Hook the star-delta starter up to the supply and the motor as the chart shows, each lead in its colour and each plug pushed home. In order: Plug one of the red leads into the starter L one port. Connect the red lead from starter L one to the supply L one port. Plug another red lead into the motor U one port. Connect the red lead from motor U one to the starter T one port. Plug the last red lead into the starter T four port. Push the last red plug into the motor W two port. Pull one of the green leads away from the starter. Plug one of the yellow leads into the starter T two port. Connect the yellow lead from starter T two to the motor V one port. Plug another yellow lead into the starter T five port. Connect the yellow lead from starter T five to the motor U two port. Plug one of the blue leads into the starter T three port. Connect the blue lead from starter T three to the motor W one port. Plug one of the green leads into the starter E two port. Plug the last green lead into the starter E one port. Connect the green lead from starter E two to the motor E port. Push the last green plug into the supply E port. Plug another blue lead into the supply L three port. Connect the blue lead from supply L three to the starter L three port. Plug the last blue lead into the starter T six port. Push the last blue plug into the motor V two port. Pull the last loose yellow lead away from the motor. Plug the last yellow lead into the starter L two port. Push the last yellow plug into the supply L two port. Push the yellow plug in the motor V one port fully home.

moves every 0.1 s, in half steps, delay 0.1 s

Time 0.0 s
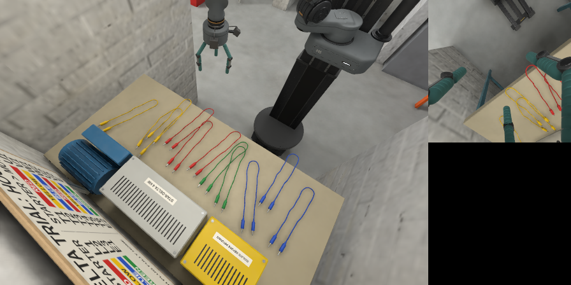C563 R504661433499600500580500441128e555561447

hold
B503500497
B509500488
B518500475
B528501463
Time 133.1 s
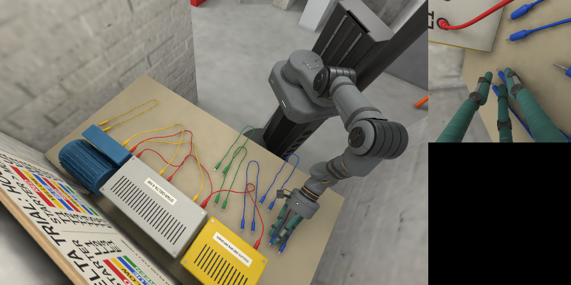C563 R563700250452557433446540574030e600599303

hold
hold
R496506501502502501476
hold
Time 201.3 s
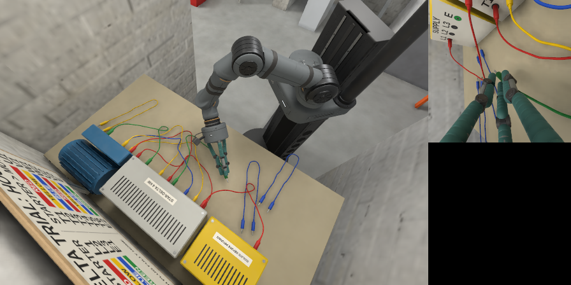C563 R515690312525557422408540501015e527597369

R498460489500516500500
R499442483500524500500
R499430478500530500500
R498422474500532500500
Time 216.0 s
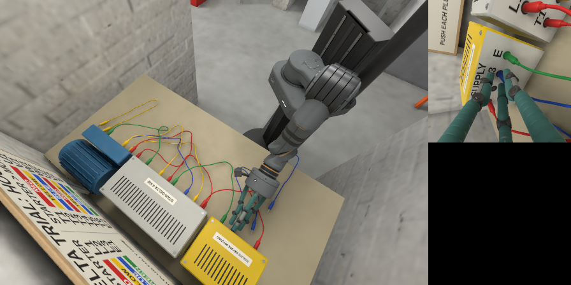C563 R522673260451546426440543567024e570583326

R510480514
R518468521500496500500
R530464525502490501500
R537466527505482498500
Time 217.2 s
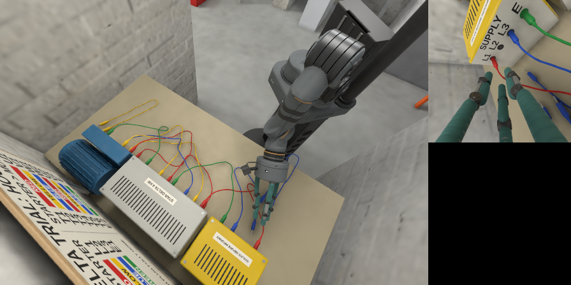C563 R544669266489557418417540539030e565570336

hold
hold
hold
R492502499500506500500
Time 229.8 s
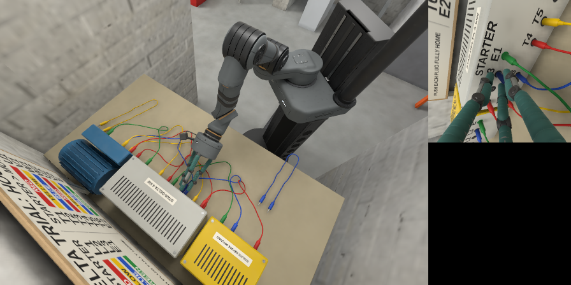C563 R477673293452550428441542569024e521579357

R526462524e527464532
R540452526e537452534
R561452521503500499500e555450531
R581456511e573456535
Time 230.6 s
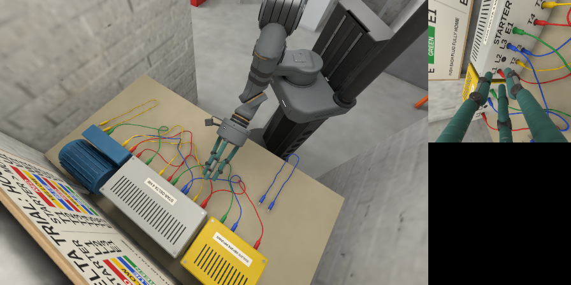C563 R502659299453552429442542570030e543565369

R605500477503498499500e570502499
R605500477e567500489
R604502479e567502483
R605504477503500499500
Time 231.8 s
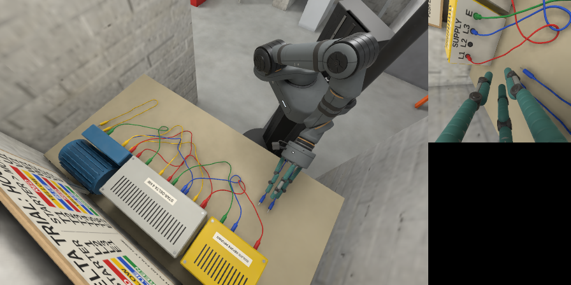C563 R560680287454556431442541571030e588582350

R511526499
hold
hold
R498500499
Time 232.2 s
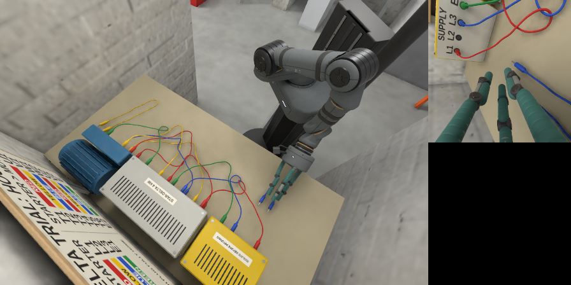C563 R563687287455557431443541571030e591587347

R497502501
R492512506
R482528509
R477542507500502500500
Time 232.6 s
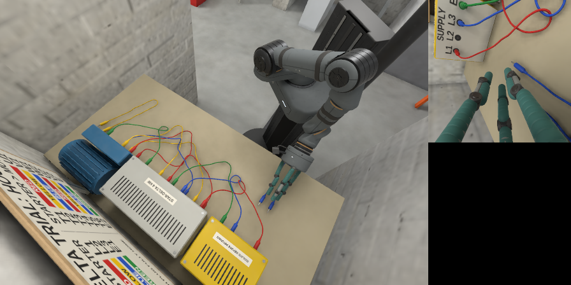C563 R562688287455557431443541571030e590588347

R475554504
R481550500
R489538496500500500494
R497522497
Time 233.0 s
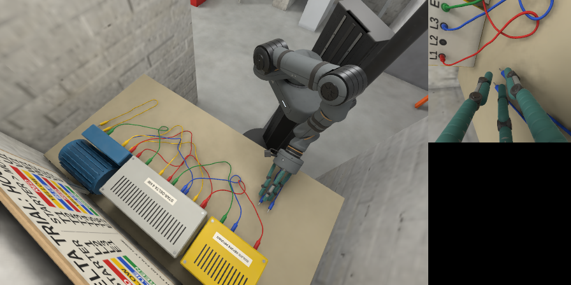C563 R557698288455557431443541571030e589598343

R501510498
hold
R497508501503500499490
R497508501503500499490
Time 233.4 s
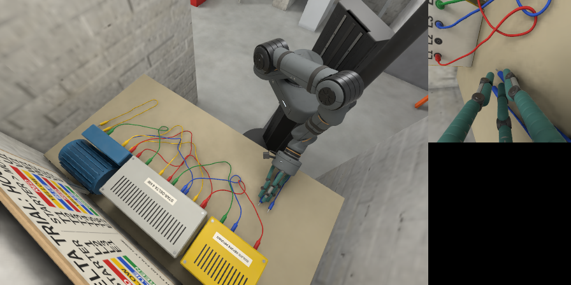C563 R557701287455556431443541571023e589600342

R496506501502500501479
hold
R496504501
hold
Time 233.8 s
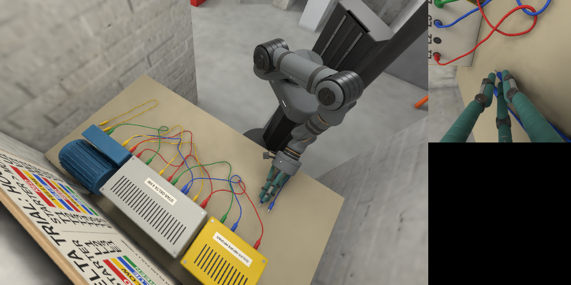C563 R557701287455556431443541571016e589601342

hold
R499494504
R500482506
R506466506
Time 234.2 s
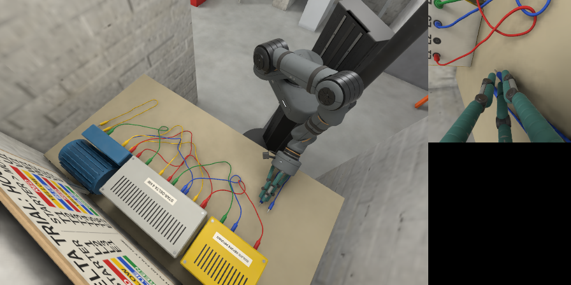C563 R557701288455557431443541571016e589600342

R508458509
R508460509
R504468506
R501482503500502500500
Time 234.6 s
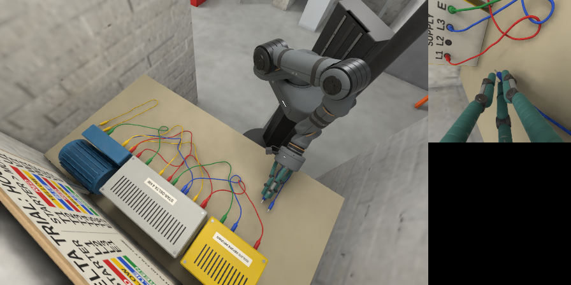C563 R559693290455557431443541571016e589592345

hold
hold
hold
hold
R496482501
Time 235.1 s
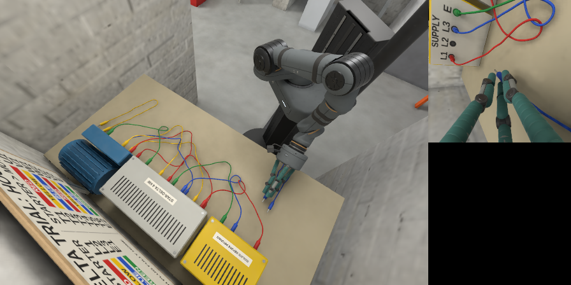C563 R559690290455557432443541572016e589590346

R490462503
R481442506e468442533
R477424507
R471410509
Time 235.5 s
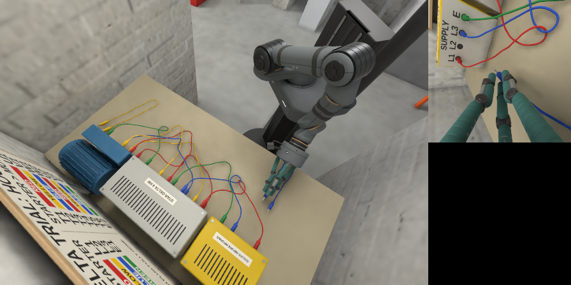C563 R556680291455557432443541572016e583578353

R467406510
R455410514
R444418521e441444579
R429432529e439462585
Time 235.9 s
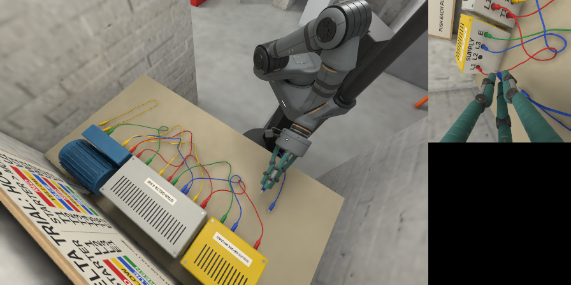C563 R549662293455558432443541571016e574565363

R418450537497500503500e445476576
R410474541495500502500e450490565
R407490542495500502500e457502559
R406496546495500502500e459508554
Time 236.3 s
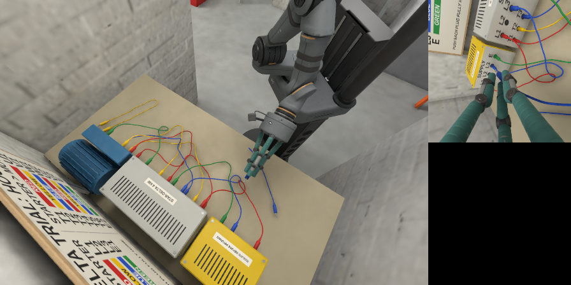C563 R529651302454555430443541571016e559559383

R408498547495500502500e459512545
R405500544e455506540
R405502544497500501500e452508534
R404502546497500503500
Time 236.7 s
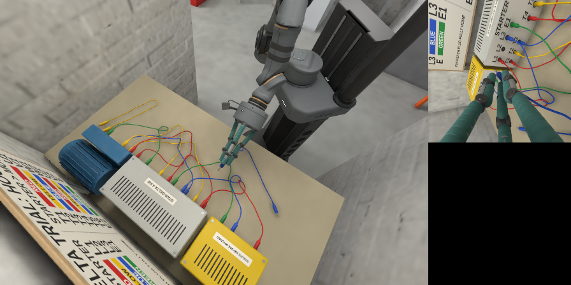C563 R508651312453552429442542570016e549561392

R405500548495500502500
R406498546495498502500
R407500544497498503500
R405502544497500503500
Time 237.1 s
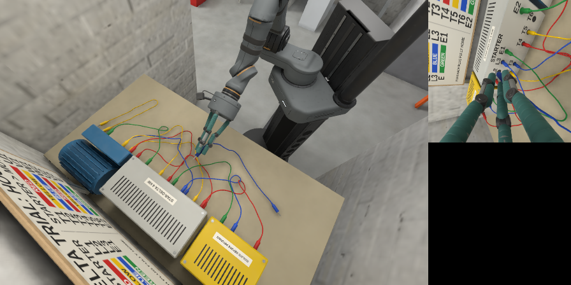C563 R489651321452549427441543568016e540563397

R407506542497502503500
R418516537495500502500
R430532533497500503500
R448546522502500501500
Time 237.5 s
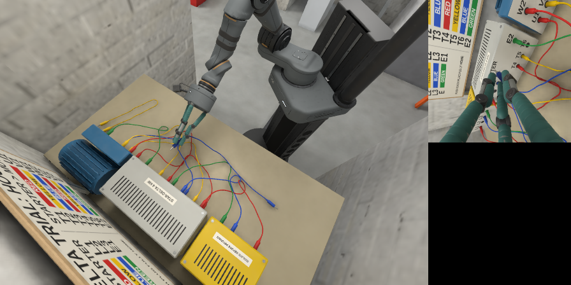C563 R467654331452546426440544567016e525570403

R465554511506502496500
R482560504508502496500
R491564501508502496500
R494566498508500496500
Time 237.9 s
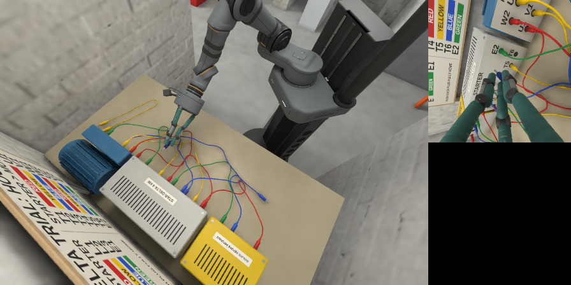C563 R460666333452550428441543568016e517578400

R497566497508500496500
R495564496508500496500
R491560495508500496500
R482548490506500496500
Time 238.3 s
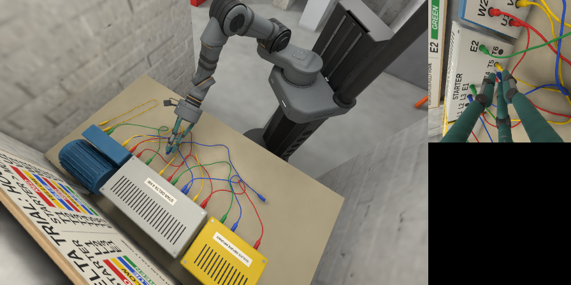C563 R458681332454555430442541570016e511587395

R473534487
R467522487
R463514485
R463512483
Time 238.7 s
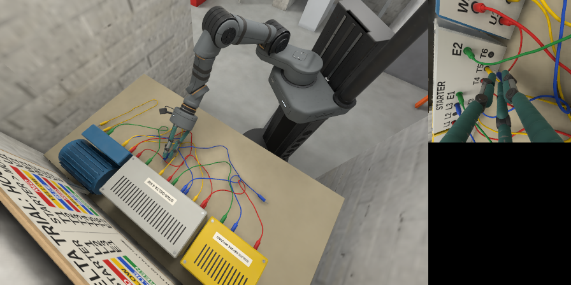C563 R452688330455557431443541571016e506593393

R466510482
R470508483
R475506485
R486502491
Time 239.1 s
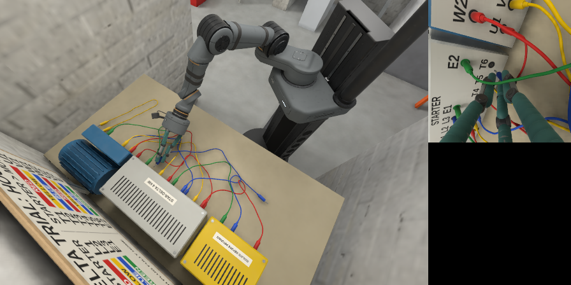C563 R446690326455557431443541571016e503596391

hold
hold
hold
hold
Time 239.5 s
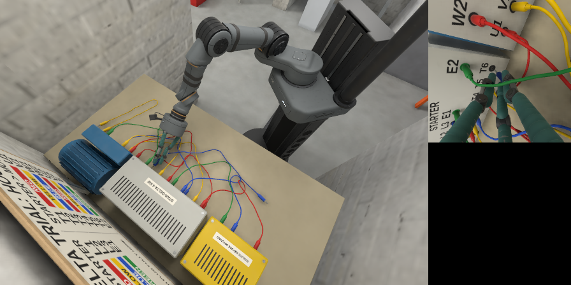C563 R444690325455557431443540571016e502597390

R496500494
R494498487
R492498487
R493500489
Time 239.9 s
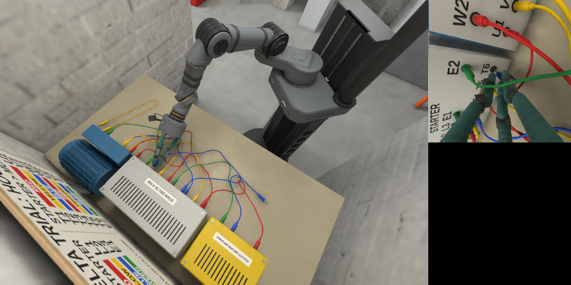C563 R443690323455557431443540571016e502597389

R492500491
R494500492
R496500494
hold
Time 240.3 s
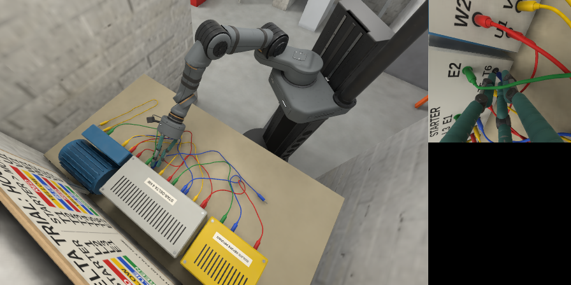C563 R442690322455557431443540571016e502598388

hold
R496500494497500503500
R494500494494500504500
R494498492492500506500
R494498492492500506500
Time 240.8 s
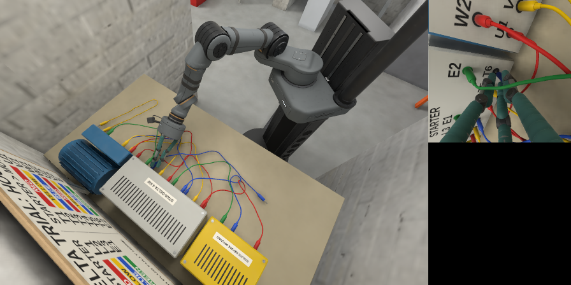C563 R442690321454555430442541570016e501599388

R494496492492500506500
R493496489494500506500
R489496482494500506500
R488496475
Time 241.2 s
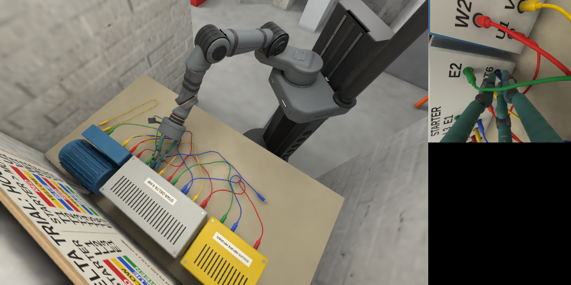C563 R441690321452550428441542569016e501602388

R489496475
hold
R498498493
R502498501
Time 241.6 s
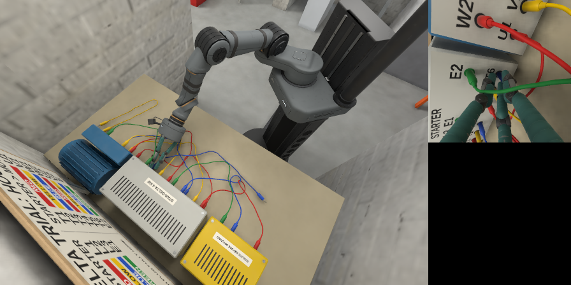C563 R440690319451549428441542569015e501603387

R501498503
hold
hold
R502498501500498500514
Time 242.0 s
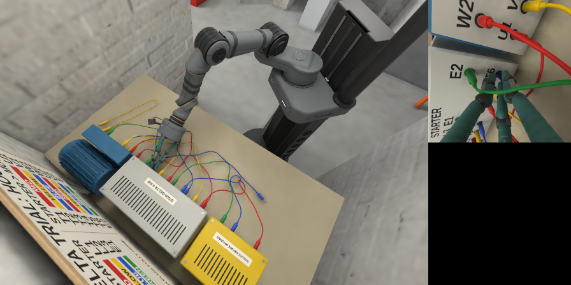C563 R440690319451548427441542568015e501603388

R502498501500498500508
hold
hold
R504498506
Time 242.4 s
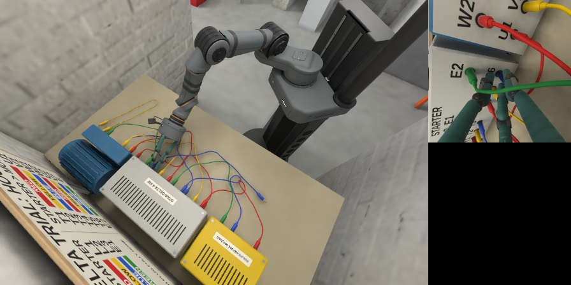C563 R441690320452548427440542568024e501603388

R513494519
R523488533
R530486542
R537486546498500499500
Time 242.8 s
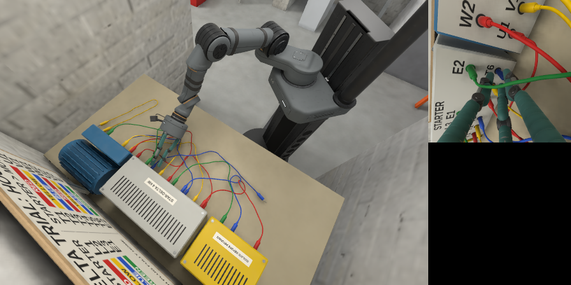C563 R443688323451548427440542568024e502600391

R540486551
R542484557
R547482560
R545470553500496500500
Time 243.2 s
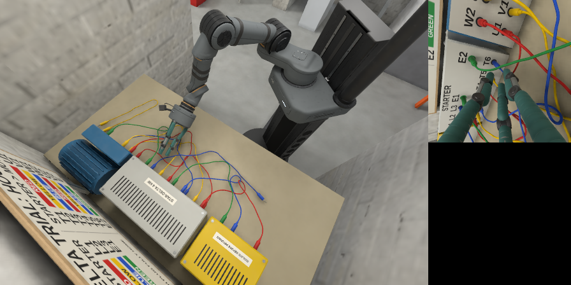C563 R453685337451548427440543568024e507593401

R542452538500488500500
R541434516501480498500
R538416494503474499500
R546416478504468499500
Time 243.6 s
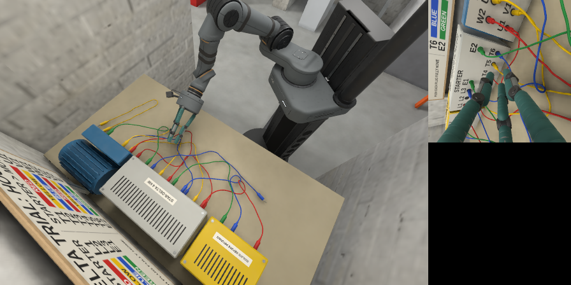C563 R462672343458548423434542562024e513580409

R562430466504466499500
R576450458503466499500
R586476453503468499500
R593492449503468499500
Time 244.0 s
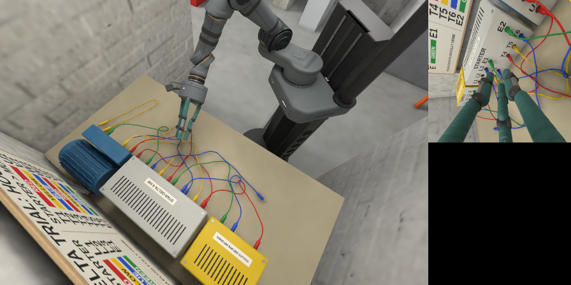C563 R477659336477551417421540546024e520570409

R596500446503468499500
R593500449502470501500
R595500450502470501500
R595500450503470499500
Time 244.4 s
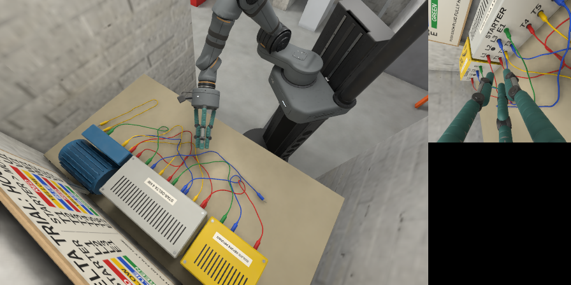C563 R495658326494552415413540530024e523568404

R595500450503470499500
R595500450503470499500
R593500451503472499500
R593502451502472501500
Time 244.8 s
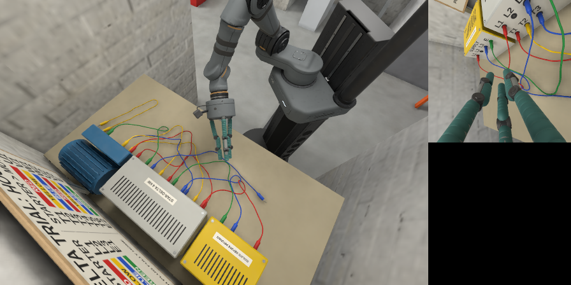C563 R516658315513554417409539511024e527567396

R592504453502470501500
R592514453503468499500
R586532458503468499500
R576554463503468499506
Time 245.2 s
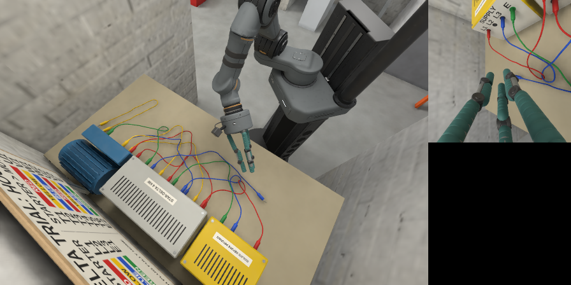C563 R539661303534556424409540488024e531569381

R563572471503466499500
R548582478502470501500
R534582486502474501500
R526570492502480501500
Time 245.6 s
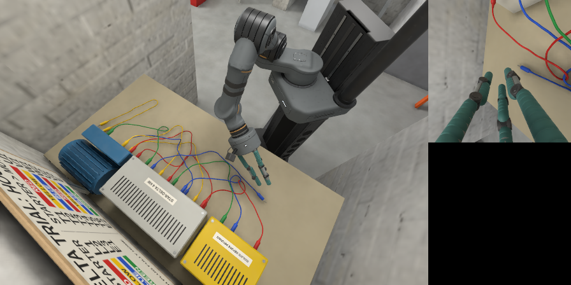C563 R551675298549557434414540470030e528579368

R515552494502486501500
R510530497500492500500
hold
R500502500
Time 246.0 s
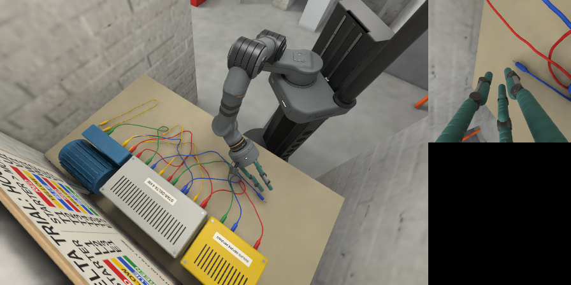C563 R555687296557557442418541459030e525590359

hold
R500500500
R495508496
R487522487
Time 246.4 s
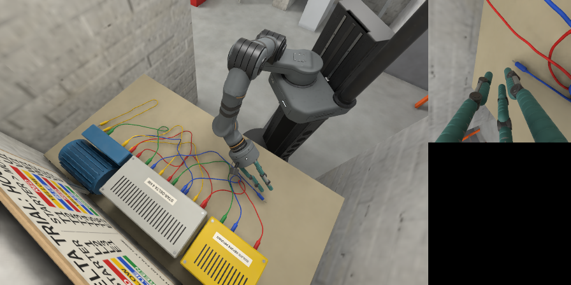C563 R556687296557558441418540460030e525590359

R482538479
R485552476500502500500
R493552478
R500540487
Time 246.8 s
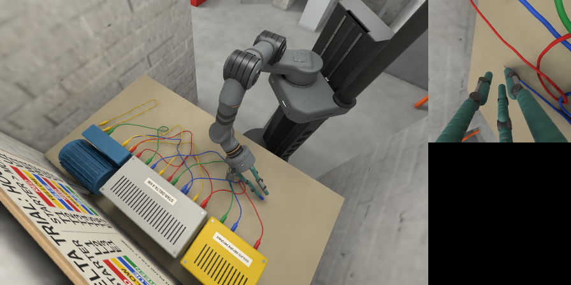C563 R552696292557557441418541460030e522601353

R502528494501502503494
R501514498
R501510498501502503492
R504508499500500500476
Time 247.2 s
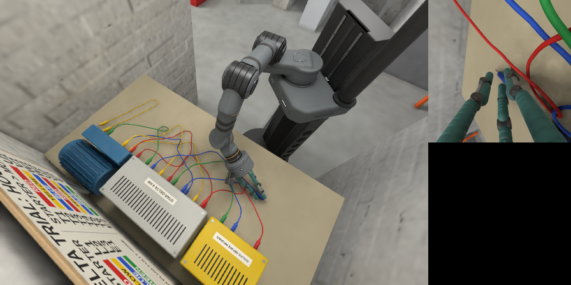C563 R552700290556558441417540460024e522603352

R503506499
hold
hold
hold
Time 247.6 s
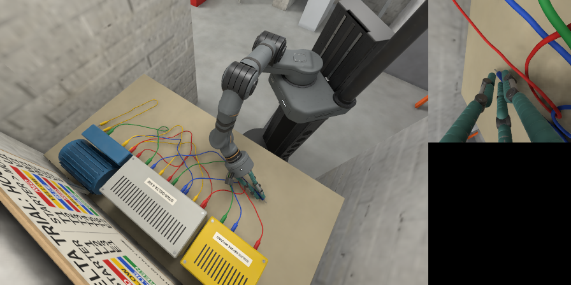C563 R552701291557557441418540460016e522604352

hold
R496500507
R485492520
R475476531
